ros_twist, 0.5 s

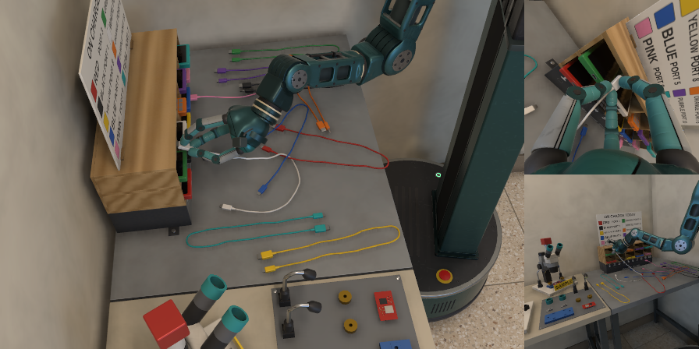R 546 337 179, 91 21 -34, 36 -81 47, 10, tips 0 -9 153, 19 11 155, -8 5 152. Base. Camera 245 1081 1058, 13 -61 -78, -99 -14 -6

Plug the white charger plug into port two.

twist: {linear: {x: -0.009, y: -0.001, z: 0.033}, angular: {x: 0.00, y: 0.00, z: 0.00}}
gripper: {position: 0.000}
thumb: {thumb_x: 0.000, thumb_y: -0.008, thumb_z: 0.001}
index: {index_x: 0.000, index_y: 0.000, index_z: 0.000}
middle: {middle_x: 0.000, middle_y: 0.000, middle_z: 0.001}
cmd_vel: {linear: {x: 0.000, y: 0.000}, angular: {z: 0.000}}
